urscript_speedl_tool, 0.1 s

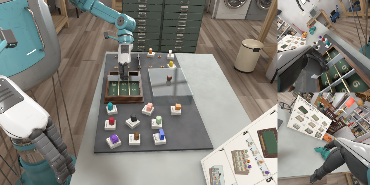R -152 289 207, 0 100 0, 86 0 -52, 96, tips 15 -12 123, 21 106 124, 4 106 125. L -55 508 763, 0 100 -4, -9 4 100, 0, tips 15 -39 124, 21 -53 125, 5 -54 125. Base. Camera 584, 2 62 79, 100 -2 0

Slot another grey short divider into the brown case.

speedl(in_tool([0.000, 0.000, 0.000, 0.00, 0.00, 0.00]), a=5) # right
rq_move(0) # right
set_thumb([0.000, 0.000, 0.000]) # right
set_index([0.000, 0.000, 0.000]) # right
set_middle([0.000, 0.000, 0.000]) # right
speedl(in_tool([-0.001, 0.006, 0.001, 0.00, 0.00, 0.00]), a=5) # left
rq_move(255) # left
set_thumb([0.000, 0.000, 0.000]) # left
set_index([0.000, 0.000, 0.000]) # left
set_middle([0.000, 0.000, 0.000]) # left
set_base([0.000, 0.000, 0.00])
